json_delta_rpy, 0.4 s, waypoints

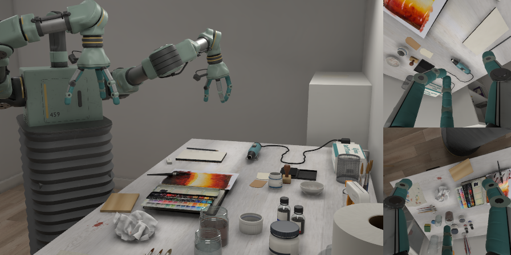R 452 27 373, 0 0 -100, 0 100 0, 142, tips 0 -82 147, 71 41 147, -71 41 147. L 254 584 304, -2 24 -97, -90 -44 -8, 52, tips 0 82 147, 8 -5 147, -8 -5 147. Camera 1709 -286 552, -87 44 -21, 45 89 -1

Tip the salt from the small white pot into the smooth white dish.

{"right": {"position": {"x": -0.4, "y": 0.5, "z": 0.1}, "rotation": {"roll": 0.1, "pitch": -0.1, "yaw": 0.0}}, "left": {"position": {"x": 58.1, "y": -4.5, "z": -32.2}, "rotation": {"roll": 2.9, "pitch": 13.0, "yaw": -35.1}, "thumb": {"thumb_x": 0.0, "thumb_y": -0.2, "thumb_z": 0.0}, "index": {"index_x": -0.2, "index_y": 0.0, "index_z": 0.0}, "middle": {"middle_x": 0.2, "middle_y": 0.0, "middle_z": 0.0}}}
